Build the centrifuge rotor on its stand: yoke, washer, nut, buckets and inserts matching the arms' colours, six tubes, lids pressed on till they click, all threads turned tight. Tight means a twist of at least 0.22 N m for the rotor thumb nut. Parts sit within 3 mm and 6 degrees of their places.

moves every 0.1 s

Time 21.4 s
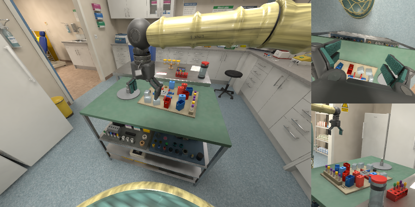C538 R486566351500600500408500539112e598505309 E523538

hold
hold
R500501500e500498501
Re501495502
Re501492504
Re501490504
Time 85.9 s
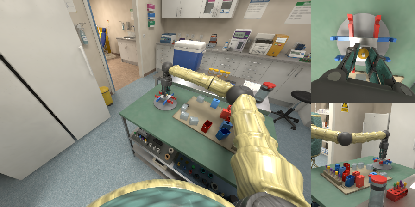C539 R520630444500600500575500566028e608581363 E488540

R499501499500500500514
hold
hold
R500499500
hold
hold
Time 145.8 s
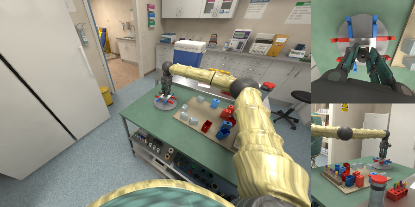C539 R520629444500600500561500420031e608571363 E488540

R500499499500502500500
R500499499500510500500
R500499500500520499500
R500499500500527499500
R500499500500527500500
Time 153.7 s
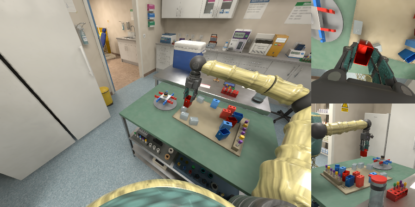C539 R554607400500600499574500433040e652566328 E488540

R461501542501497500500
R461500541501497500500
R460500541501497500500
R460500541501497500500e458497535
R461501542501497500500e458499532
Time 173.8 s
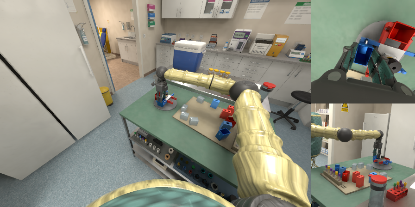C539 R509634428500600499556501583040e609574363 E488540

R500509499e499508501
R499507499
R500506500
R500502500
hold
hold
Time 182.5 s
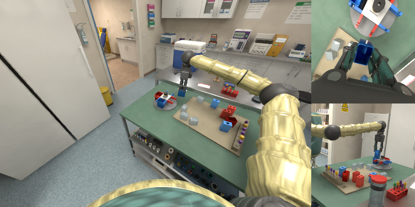C539 R549608433500600499536501593040e634569346 E488540

R469499543501510500500
R473500540501509500500
R476499536502509500500
R478499531502508500500
R481501526501506500500
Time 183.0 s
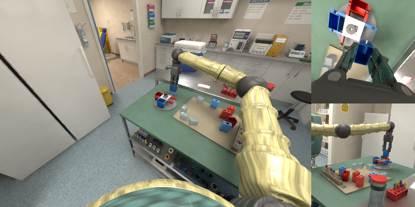C539 R535609453500600499551501586040e613567360 E488540

R485505521501505500500
R489509517501504500500
R492510512501503500500
R495510508
R497510504e496507502
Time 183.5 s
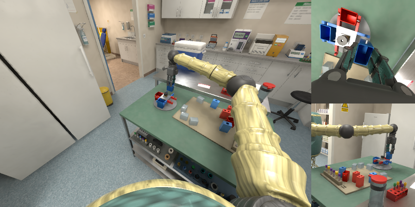C539 R531614460500600500555500583040e604568365 E488540

R499509501e499507501
R500507500e500507501
R499503499e500503501
Re500500500
R499500499
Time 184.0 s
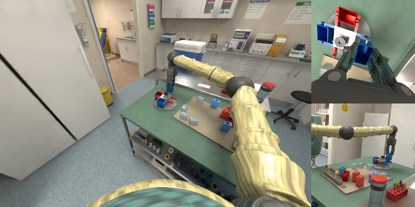C539 R530616460500600500555500583040e603569365 E488540

R500499500500501500500
hold
hold
hold
R499502501498500497500
R498505502496501495500
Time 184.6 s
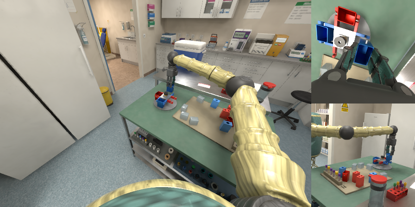C539 R530616460501600499556500583040e602569366 E488540

R496508502496501494500
R496508501497500495500
R498506500498500496500
R499504500
R498502501
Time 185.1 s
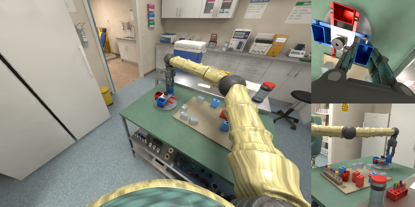C539 R529620461509599494557500582040e595569368 E488540

R497500502
R499501500501500502500
R501504498503500504500
R504508496504500506500
R504512496504500506500
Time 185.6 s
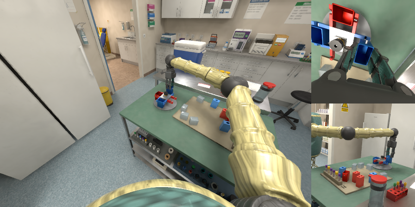C539 R530622461504600497557500582040e599571367 E488540

R503517497503500504500
R501520498
R500519499
R499517500
R500514500
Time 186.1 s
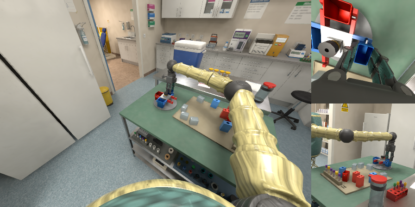C539 R531632460500600500557500582040e604576365 E488540

R500510499
R500506499
R500505500
R500503500
hold
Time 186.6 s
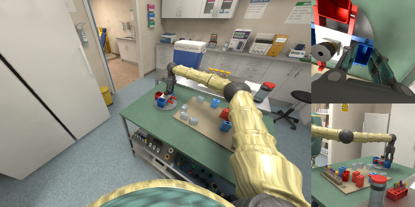C539 R531636460500600500557500582040e604577365 E488540

hold
R500502500499500500510
R500502500499500500506
hold
hold
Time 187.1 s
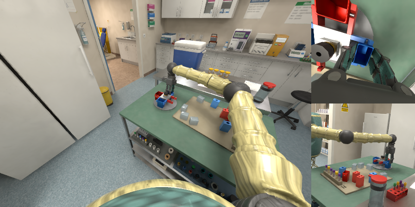C539 R531637460499600499557501582046e604577365 E488540

R499498499
R499493500e500500500
R500487500e500498500
R501477499e502493499
R502468497
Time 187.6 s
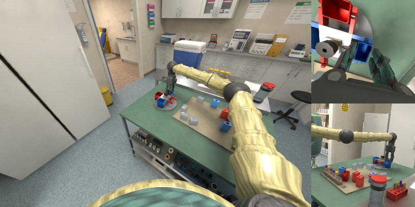C539 R531633460500600499556501583046e604578365 E488540

R505469494500499500500
R510479490500498499500
R515488488500498499500
R519495484500498500500
R523499480500497501500
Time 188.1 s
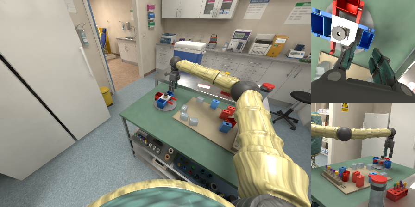C539 R537624455500600500554500584046e612574361 E488540

R528499477500496500503
R532499473499495500503
R535499470499495500500
R539499467500495500500e540504471
R542498465500495500500e542505466
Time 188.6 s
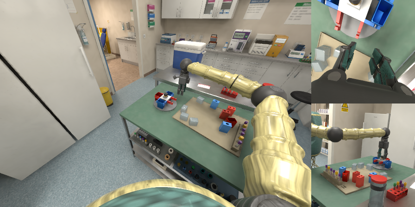C539 R555623440500600500546500589049e632574348 E488540

R544499464499494500500e541503464
R543498464499494500500e539501462
R543499463499494500500e537503461
R543500463499494500500
R544499464499494500500
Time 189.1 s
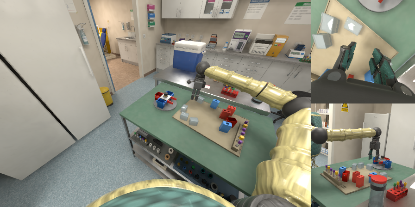C539 R579623421500600501536499593049e653575327 E488540

R543499464499494500500
R543498464499494500500
R543499463499494500500
R543500463499494500500
R543499463499494500500e523507452
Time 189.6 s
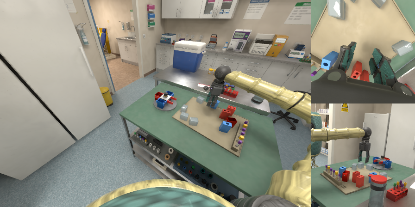C539 R602623401500600500525500597049e669576302 E488540

R542499465499495500500
R540499467499495500500
R535500470500495500500
R531503473500495500500
R526506476499496500500
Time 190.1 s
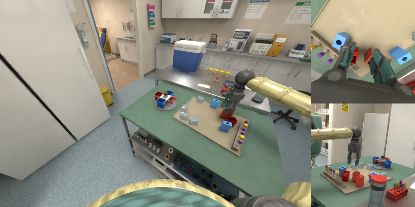C539 R623623385499600501516499599049e677578278 E488540

R523509480499497499500
R518510484500498499500
R514510487500498500500
R509509491
R505507494
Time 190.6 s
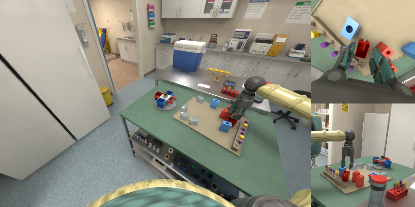C539 R632628377499600500512500599049e679579267 E488540

R502504497500499499500
hold
hold
hold
hold
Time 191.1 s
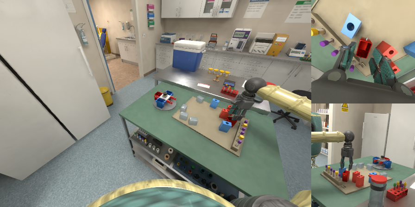C539 R632630375500600500511500599049e678579265 E488540

hold
R497499500
R496499500
hold
hold
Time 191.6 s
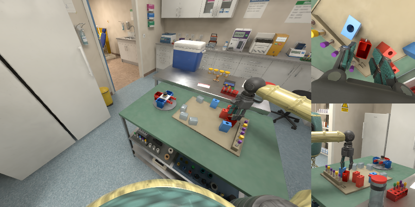C539 R631629376500600500511500599049e678579266 E488540

hold
R499505501500500500503
R499511501
R499517501
R500519500
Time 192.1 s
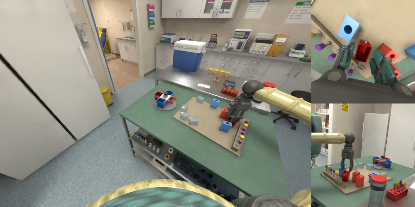C539 R632634376500600500511500599052e680579266 E488540

R501516500
R501511500
hold
R500501499
hold
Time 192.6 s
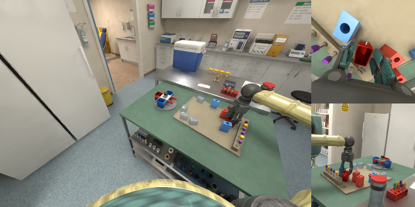C539 R633639376500600500511500599052e680579266 E488540

hold
hold
R498499500
hold
R500499499
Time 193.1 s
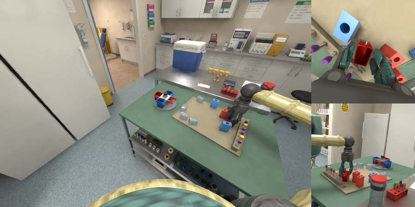C539 R632639376500600500511500599052e679579266 E488540

R500499498500500500480
hold
hold
hold
hold
R499500500500500500491
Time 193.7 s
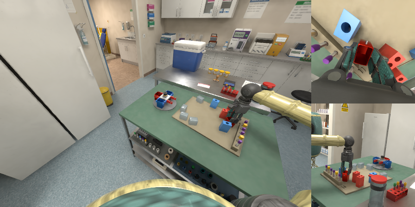C539 R632639376500600500511500599040e679579266 E488540

R499496500
R499489500
R497478501
R495466502500499500500
R490459505500497500500
